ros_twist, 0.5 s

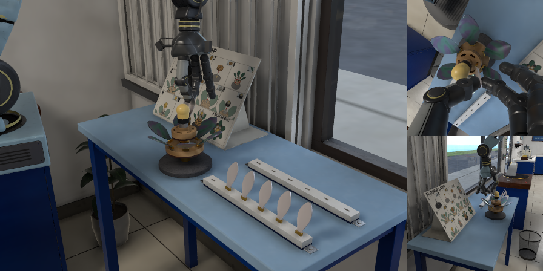R 577 29 205, -13 -20 -97, 71 67 -23, 0, tips 0 -2 172, 30 51 178, 0 18 176, -30 100 175. Base. Camera 133 -1178 640, 34 85 -40, 92 -38 -3

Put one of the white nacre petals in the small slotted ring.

twist: {linear: {x: 0.002, y: -0.005, z: -0.015}, angular: {x: 0.00, y: 0.00, z: 0.00}}
gripper: {position: 0.000}
thumb: {thumb_x: 0.000, thumb_y: 0.000, thumb_z: 0.000}
index: {index_x: 0.000, index_y: 0.000, index_z: 0.000}
middle: {middle_x: 0.000, middle_y: 0.000, middle_z: 0.000}
ring: {ring_x: 0.000, ring_y: 0.000, ring_z: 0.000}
cmd_vel: {linear: {x: 0.000, y: 0.000}, angular: {z: 0.000}}
